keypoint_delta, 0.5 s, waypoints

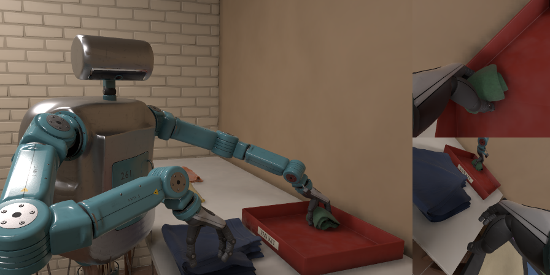R 7 387 753, 0 100 0, 88 0 47, 60, tips 15 10 124, 21 84 126, 4 84 125. L 428 495 1257, 0 100 0, -95 0 -32, 49, tips 14 -14 127, 21 -79 127, 4 -77 127. Base. Camera 520, 0 14 99, 100 -1 0

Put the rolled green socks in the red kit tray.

R500500500497500498505500502t500500500i500500500m500500500 L500502501455499484545499514t501521498i500478498m500468496 B500500500
